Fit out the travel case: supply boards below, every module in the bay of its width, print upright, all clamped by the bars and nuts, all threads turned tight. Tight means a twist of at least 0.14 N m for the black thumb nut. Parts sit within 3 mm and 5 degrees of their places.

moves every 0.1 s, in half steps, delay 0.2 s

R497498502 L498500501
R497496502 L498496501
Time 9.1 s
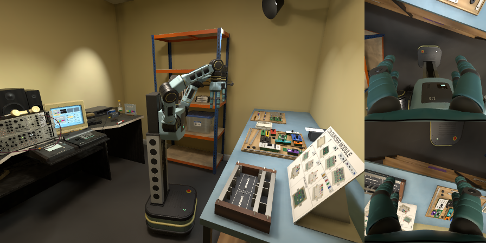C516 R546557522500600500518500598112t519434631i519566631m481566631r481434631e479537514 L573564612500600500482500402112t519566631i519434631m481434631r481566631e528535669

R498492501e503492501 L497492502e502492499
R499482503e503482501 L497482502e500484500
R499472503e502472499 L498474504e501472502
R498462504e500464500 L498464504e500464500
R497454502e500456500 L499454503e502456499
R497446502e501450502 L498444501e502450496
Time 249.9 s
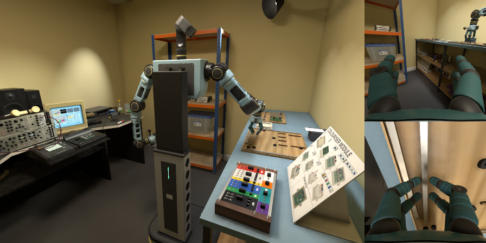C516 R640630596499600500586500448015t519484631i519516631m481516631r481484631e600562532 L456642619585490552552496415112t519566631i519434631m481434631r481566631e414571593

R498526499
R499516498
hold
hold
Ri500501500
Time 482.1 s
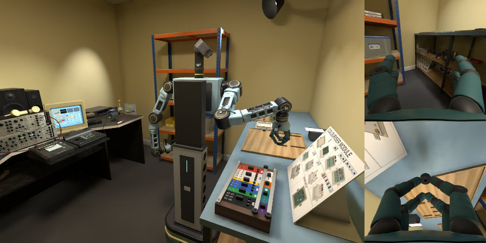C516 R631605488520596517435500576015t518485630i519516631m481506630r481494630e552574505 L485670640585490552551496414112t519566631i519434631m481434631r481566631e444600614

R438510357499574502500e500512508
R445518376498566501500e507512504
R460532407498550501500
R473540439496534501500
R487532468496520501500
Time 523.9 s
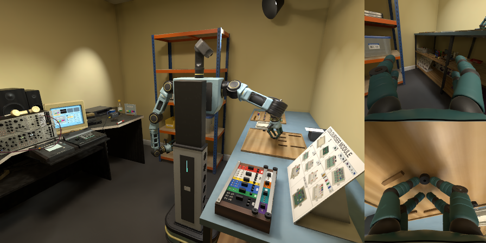C516 R677634590521597514443500582019t518482631i519517631m481508631r481492631e634563515 L486670640585490552551496414112t519566631i519434631m481434631r481566631e444600613

Rt500507498i500491497m500493496r500507496
Rm500493496r500507496
R499496502i500492498
R499490502
R498484501t500504499i500494498m500495498r500505498
R495476497500490500500t500503500i500495499m500497499r500503499
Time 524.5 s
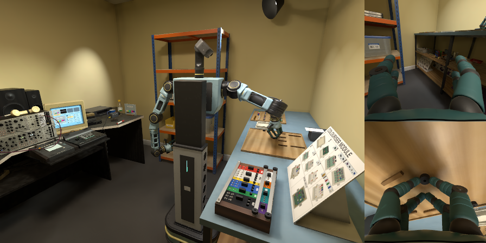C516 R677634590521597515443500582015t518484631i519515631m481506630r481494630e634563515 L486670640585490552551496414112t519566631i519434631m481434631r481566631e444600613

R488464493500472500500
R475452486500446500500t500503499e465518470
R464448477500416500500e447536465
R452448468500394500500e439546467
R446452463500378500500i500494498m500496498r500504498e444536472
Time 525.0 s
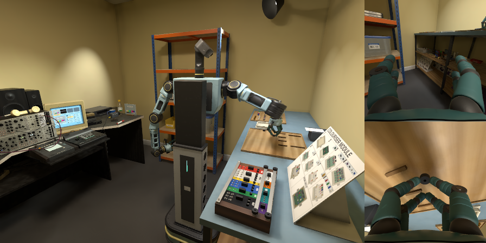C516 R673626588517597520423500564016t518484631i519516631m481507631r481493630e628565511 L486670640585490552551496414112t519566631i519434631m481434631r481566631e444600614

R443456460500374500500t500504499i500493498m500494498r500506498e453532480
R443460460500374500500t500505498i500492497m500494497r500506497e469514484
R450466462500390500500i500491497m500493497r500507497
R458474470498410501500
R471484479499440502500
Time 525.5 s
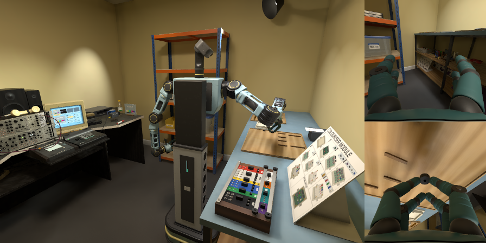C516 R662617580496597526402501482015t518484631i519515631m481506630r481494630e618571505 L486670640585490552551496414112t519566631i519434631m481434631r481566631e444600614

R484492488499466502500
R495496495
Rt500503499i500494497m500496498r500504498
Rt500503500i500494498m500496499r500503499
hold
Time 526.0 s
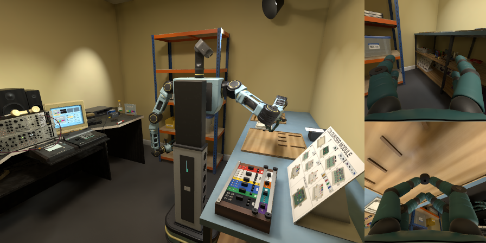C516 R658615578489597523410500456015t518484631i519515631m481506630r481494630e618569504 L486670640585490552551496414112t519566631i519434631m481434631r481566631e444600614

Ri500495498
B496501500
B489503500
B480506500
B473508500
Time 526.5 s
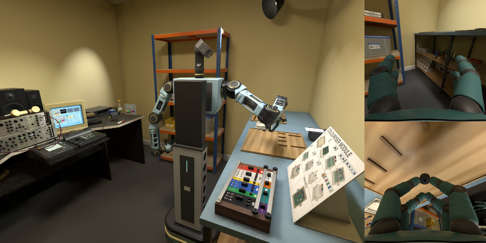C516 R657615577488597523410499456016t518483631i519515631m481506631r481493631e617569503 L485671639585491552551496414112t519566631i519434631m481434631r481566631e442600612

B465510499
B458512499
B451513499
B446515500
B441517500
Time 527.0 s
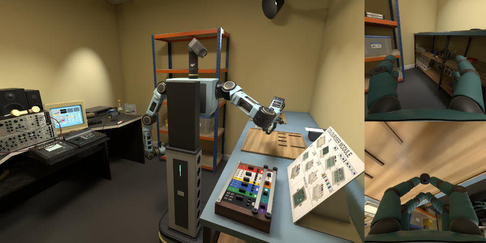C516 R644615561488597523410500456016t518483631i519515631m481506631r481493631e604569488 L471671623585491551551496414112t519566631i519434631m481434631r481566631e429600597

B437518499
B434518499
B432519499
B430520499
B429520499
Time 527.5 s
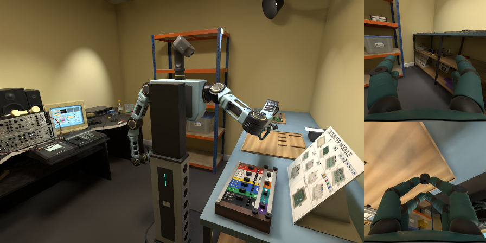C516 R621615534488597523410500456016t518483631i519515631m481506631r481493631e581569462 L448670597585490551551496414112t519566631i519434631m481434631r481566631e406600571

B430520499
B432519499
B435518499
B438517499
B443517500
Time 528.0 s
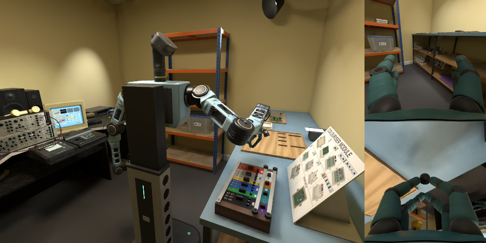C516 R595614505489597523410500457016t518483631i519515631m481506631r481493631e555569433 L423670569586490551551496414112t519566631i519434631m481434631r481566631e381600544

B448515500
B454513499
B460511499
B467509500
B475507500
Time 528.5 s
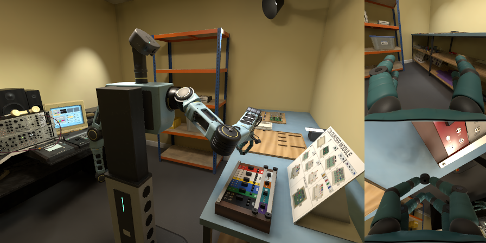C516 R577614484489597524410500457016t518483631i519515631m481506631r481493631e537569412 L405670549586490551551496414112t519566631i519434631m481434631r481566631e363600523

B483505500
B491503500
hold
hold
hold
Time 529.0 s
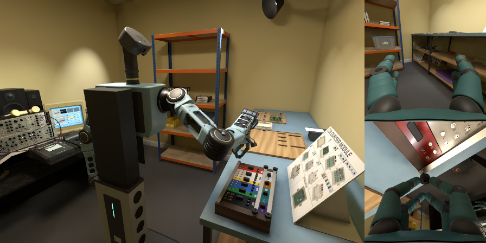C516 R571614479489597523410500457016t518483631i519515631m481506631r481493631e531569406 L399670543586490551551496414112t519566631i519434631m481434631r481566631e357600517

hold
hold
R499488502
R502480506500498500500
R502480506
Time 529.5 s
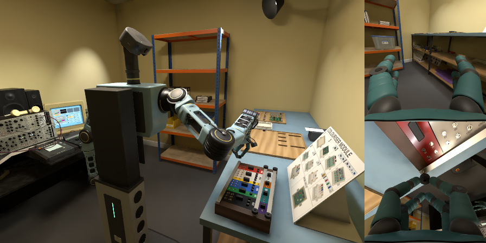C516 R571614479489597523410500457016t518483631i519515631m481506631r481493631e531569406 L399670543586490551551496414112t519566631i519434631m481434631r481566631e357600517

R501488504
hold
hold
hold
R498516501
R498534499e490516501
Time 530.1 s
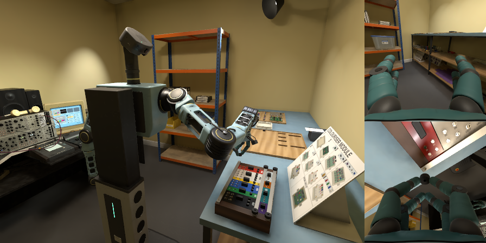C516 R572612480488597523410500456016t518483631i519515631m481506631r481493631e532569407 L400670543586490551551496414112t519566631i519434631m481434631r481566631e357600517

R498542499e485524504
R498538499e485528506
R498528501
R498520501
R498512501
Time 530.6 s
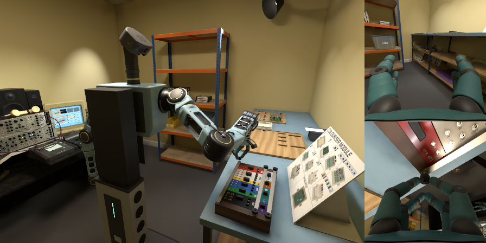C516 R572619479488597523410500456016t518483631i519515631m481506631r481493631e530573408 L400670543586490551551496414112t519566631i519434631m481434631r481566631e357600517

R498508501
hold
R498502501
hold
hold
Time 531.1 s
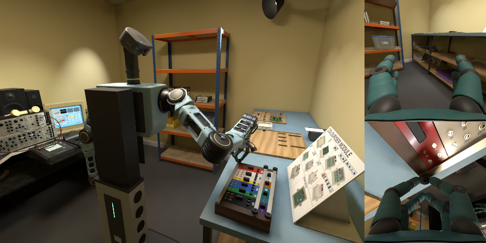C516 R572621479489597523410500456015t518483631i519515630m481506631r481493631e530573408 L399670543586490551551496414112t519566631i519434631m481434631r481566631e357600517

R501502502500516500500t500505498i500494498m500495497r500506497
R502502501500536500500i500493498m500494497r500507497
R507500502500574500500t500506498i500492498m500493497
R511500503500606500500r500507497
R513500502502630499500
R515502500502638499500
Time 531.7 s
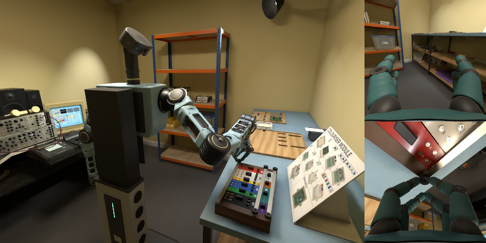C516 R573621480497597525401500489015t518484631i519515631m481506631r481494630e526576407 L400670543586490551551496414112t519566631i519434631m481434631r481566631e357600517

R513500496502640499500
R512500492500640500500
R512500490500642500500e481548537
R509500487500642500500
R506500486502642499500
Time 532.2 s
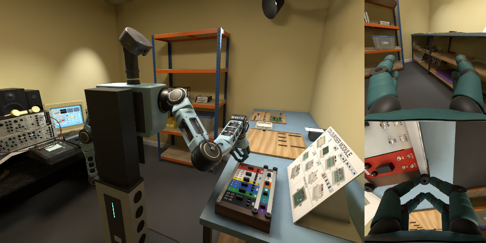C516 R577621478522597514447500585015t518484631i519515631m481506631r481494630e520584411 L399670543586490551551496414112t519566631i519434631m481434631r481566631e357600517

R502502485500642500500
R500500485500642500500e512538557
R496500487500642500500e534512538
R492500488499640498500e551486519
R490500488499640498500e571454494
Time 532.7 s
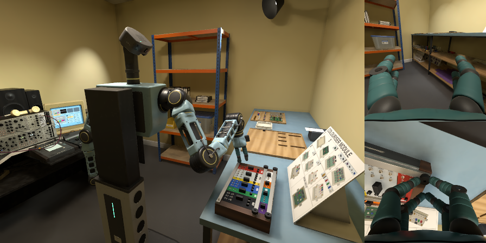C516 R577621475524597491536499593015t518484631i519515631m481506631r481494630e521593422 L399670543586490551551496414112t519566631i519434631m481434631r481566631e358600517

R488500489500640500500e580432483
R487500491500640500500e578426482
R484500494501642502500e564436490
R482500497501642502500e545454497
R484500501501640502500e529468500
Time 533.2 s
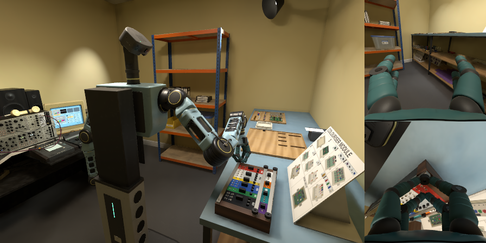C516 R575621472505597475599499517015t518484631i519515631m481506631r481494630e536581420 L399670543586490551551496414112t519566631i519434631m481434631r481566631e357600517

R485500504500640500500e521468494
R486500508500640500500e516460485
R486500510500640500500e513450473
R489500512500640500500e508450469
R492500515500640500500e490478472
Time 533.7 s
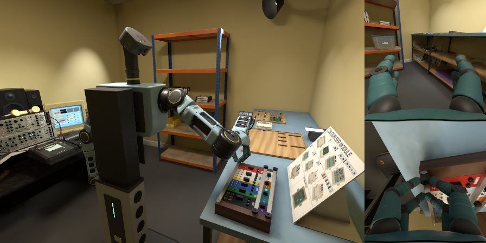C516 R570621474479597486557500418015t518484631i519515631m481506631r481494630e541573418 L399670543586490551551496414112t519566631i519434631m481434631r481566631e358600517

R494500516501640502500e471512479
R498500515501632502500
R499500511501594502500
R500500506500550500500
R499500502
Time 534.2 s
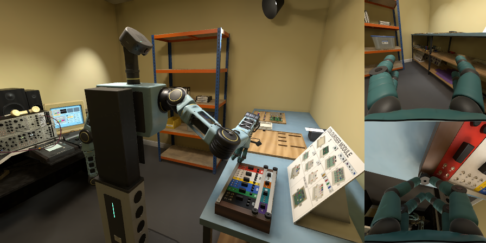C516 R570621477475597508471501404015t518484631i519515631m481506631r481494630e536574413 L399670543586490551551496414112t519566631i519434631m481434631r481566631e358600517

Rt501504498i499493497m500495497r500506497
Rt501503499i499495498m500497498r500504498
Ri499495498
R498500501500496500500t500502499i500497499m500498499r500502499
R498498501500488500500t499500500i500500501m500499500r500500501
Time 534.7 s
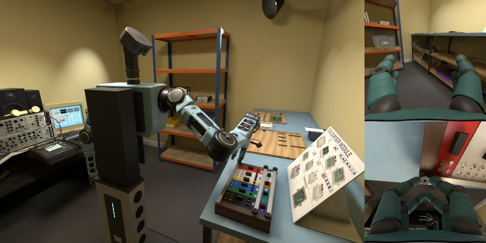C516 R570621477476597509468501405016t519484631i519515631m481507630r481494630e535575413 L400670543586490551551496414112t519566631i519434631m481434631r481566631e358600517

R497496497500460500500t499498500i500502500m500502500r500498500
R498490492500420500500t500496500i500504500m500504500r500496500
R499486488498384501500t500494500i500505500m500511500r500489500
R502484485500366500500t500497500i500504500m500511500r500489500e547446511
R506488484500360500500t500501500i500501500
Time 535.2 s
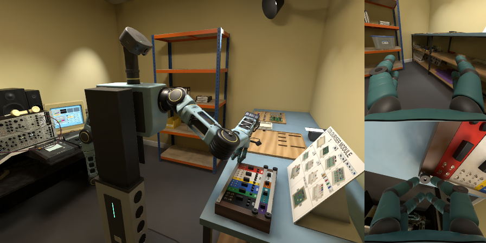C516 R569620476474597499506500400023t518480631i519519631m481511631r481489631e540571414 L400670543586490551551496414112t519566631i519434631m481434631r481566631e358600517

R508492485500358500500i500499500
R511496488500358500500
R512498490500358500500
R515500494500358500500e509470495
R515500496500356500500
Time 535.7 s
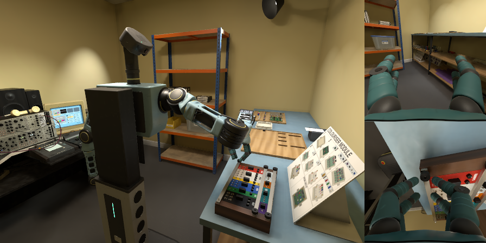C516 R572618472491597476593500464023t518481631i519520631m481519631r481481631e546562416 L400670543586490551551496414112t519566631i519434631m481434631r481566631e357600517

R515498502498356501500e489494484
R514498504498358501500e476516480
R513498509500358500500e464530475
R511500509500358500500e452540470
R510498512499358498500e442548471
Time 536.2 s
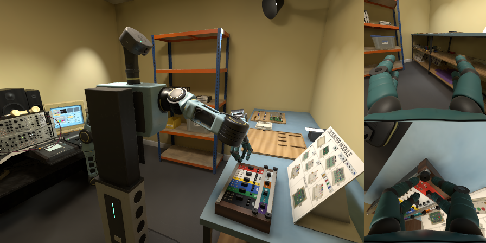C516 R576618473514597479583500555023t518481631i519520631m481519631r481481631e543561412 L400670543586490551551496414112t519566631i519434631m481434631r481566631e358600517

R506498515499358498500e435554475
R503500516499358498500e432556480
R501500516500358500500e435550483
R497500518500358500500e443542489
R494498516499356498500e458524491
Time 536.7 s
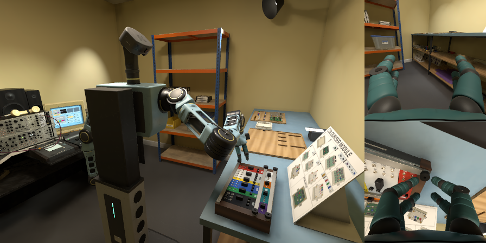C516 R578618477525597505483500599023t518481631i519520631m481519631r481481631e530572407 L399670543586490551551496414112t519566631i519434631m481434631r481566631e357600517

R490500515501356498500e470520496
R489500512501356498500e486506496
R486500508500358500500e502500499
R483500505500358500500e514496506
R482502503500358500500e525488507
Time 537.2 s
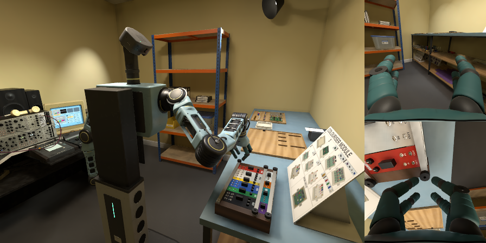C516 R575618480511597523410500544023t518481631i519520631m481519631r481481631e524576406 L399670543586490551551496414112t519566631i519434631m481434631r481566631e357600517

R484504501502358499500
R485508498502374499500
R489506497502404499500
R493504496500432500500
R494504495499448498500
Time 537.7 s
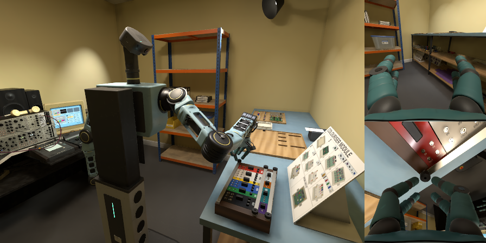C516 R572619480487596523412500452023t518481631i519520631m481519631r481481631e531572408 L400670543586490551551496414112t519566631i519434631m481434631r481566631e358600517

R494504495499454498500
R496504493499458498500e522468498
R496502495500464500500e537426489
R496500499500476500500e533426491
hold
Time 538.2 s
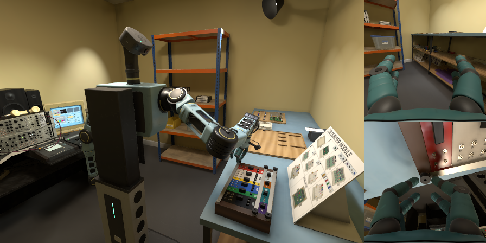C516 R571620478481597517434500425023t518481631i519520631m481519631r481481631e536565408 L400670543586490551551496414112t519566631i519434631m481434631r481566631e357600517

hold
hold
hold
R500502500500506500500t500505500i500495500m500496500r500504500
R501504502500514500500e491516498
R501504502500522500500i500495500r500504500e485528500
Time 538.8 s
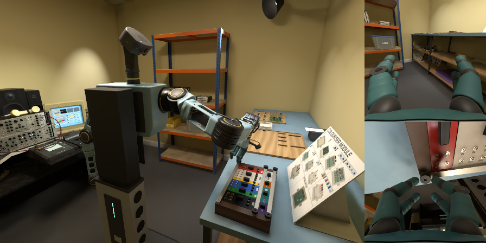C516 R570620479480597516438500422021t518482631i519519631m481519631r481481631e538559407 L400670543586490551551496414112t519566631i519434631m481434631r481566631e358600517

R501502504500534500500t500501500i500497499m500499500r500501500e475546501
R506502505500568500500t500504498i500491496m500495498r500506498e455572503
R509502508500602500500t500508496i500486494m500490496r500510496
R512500507500628500500t500509496i500486494m500489495r500511495e441566498
R514498504500636500500t501509497i500485495m500491497r500509497
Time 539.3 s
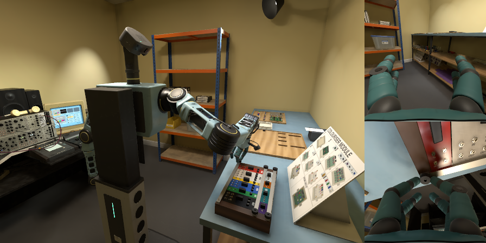C516 R571621479485597521419500442016t518484631i519516631m481514630r481487630e532570407 L400670543586490551551496414112t519566631i519434631m481434631r481566631e357600517

R515498502502640499500i500486495r500505498
R514498498502640499500m500497499r500503499
R515498496502640499500t500509497
R514500492500640500500
R512500490500640500500
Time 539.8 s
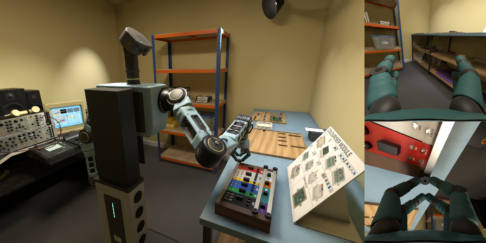C516 R576621479512597523412500547014t519485631i519515631m481507627r481494627e522579408 L399670543586490551551496414112t519566631i519434631m481434631r481566631e357600517

R509498487500640500500e499534532
R506498486502640499500
R502500485500642500500
R497500484500642500500e517534551
R496498485500640500500e539508535
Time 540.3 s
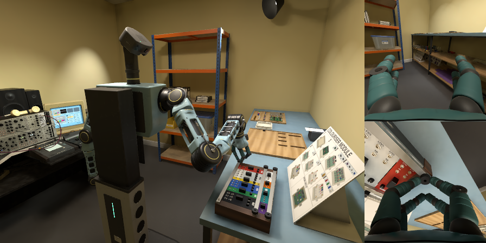C516 R578621476526597502495500600014t518485631i519515631m481507627r481494627e521588415 L399670543586490551551496414112t519566631i519434631m481434631r481566631e358600517

R492498486500640500500e556480515
R490498486500640500500e566462506
R487498489500640500500e564456505
R485498492500640500500e561452503
R482498497500640500500e552452502
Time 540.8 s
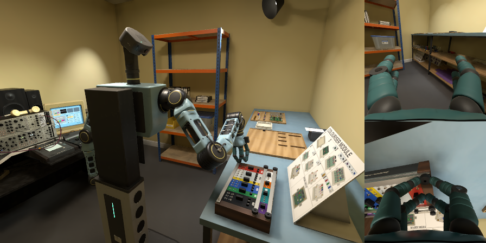C516 R576621473517597480577500564014t518485631i519515631m481507627r481494627e531585419 L399670543586490551551496414112t519566631i519434631m481434631r481566631e357600517

R483498499501642502500e544456500
R482498501501642502500e534458496
R483498505500640500500e528454488
R484498509500640500500e522450481
R487498512500640500500e516446475
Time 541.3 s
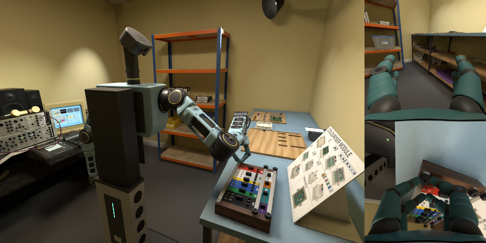C516 R572621472489597477590500457014t518485631i519515631m481507627r481494627e541575419 L400670543586490551551496414112t519566631i519434631m481434631r481566631e357600517

R489498513502642499500e501466475
R492498515500640500500e481498478
R494498516500640500500e465530485
R499498517500632500500e457542489
R499498513500594500500
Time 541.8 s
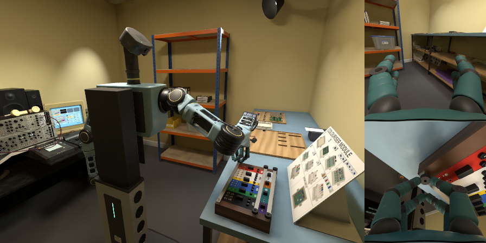C516 R570621475475597495519500402014t518485631i519516631m481507627r481494627e540571414 L400670543586490551551496414112t519566631i519434631m481434631r481566631e357600517

R500498506500550500500
hold
R498498501500504500500
hold
hold
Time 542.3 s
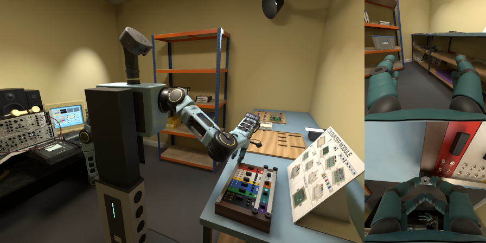C516 R570621477475597508468500405014t518485631i519516631m481507627r481494627e535575414 L400670543586490551551496414112t519566631i519434631m481434631r481566631e357600517

R498498501
R498498501500496500500t500505498i500491497m500498499r500502499
R498496501500490500500t500501500i500499500m500499500r500501500
R497494497500468500500t500498500i500502500m500502500r500498500
R498490492499428498500t500496500i500503500m500504500r500496500
R498486486499390498500
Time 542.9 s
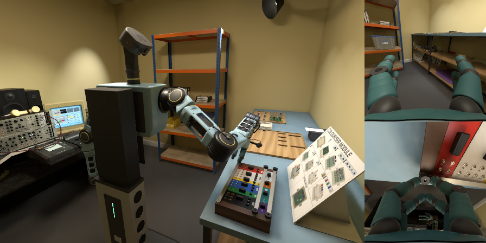C516 R570621477475596508471500404016t518484631i519517631m481507628r481493628e536575414 L400670543586490551551496414112t519566631i519434631m481434631r481566631e357600517

R500486485500368500500t500499500e544448508
R504488484500360500500m500504501r500496501e540450509
R508492485500358500500t500500501m500506502r500494502e535448507
R511496487500358500500t500499500m500507503r500493503
R512496490498358501500r500494503
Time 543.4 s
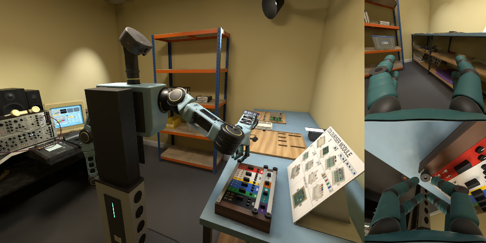C516 R570618474480597485560500420021t518481631i519519631m481513628r481488628e544565415 L400670543586490551551496414112t519566631i519434631m481434631r481566631e357600517

R513498494498358501500m500504502r500495502
R515498496498358501500
R516498499500358500500
R516498504500358500500m500501500e479504479
R512498507500358500500m500501500e466524475
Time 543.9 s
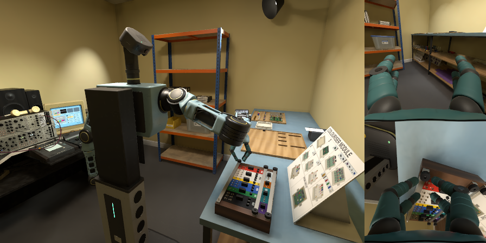C516 R574618472503597475599500512022t518480631i519519631m481519631r481481631e546560415 L400670543586490551551496414112t519566631i519434631m481434631r481566631e357600517

R511500509500358500500e452540472
R510500512500358500500e442550471
R508500514500358500500e438550474
R504498515499358498500e435550477
R501498516499358498500e439544482
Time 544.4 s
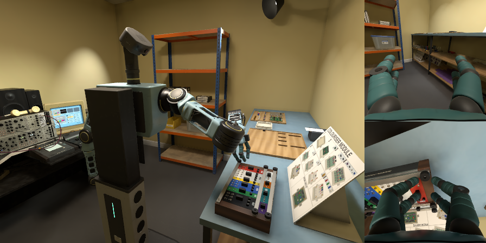C516 R577618474523597491539500592022t518480631i519519631m481519631r481481631e536567409 L399670543586490551551496414112t519566631i519434631m481434631r481566631e357600517

R497498518499358498500e444540487
R492500517499358498500e452534493
R492500515499358498500e467522495
R489500512499358498500e479516500
R486500510500358500500e499498498
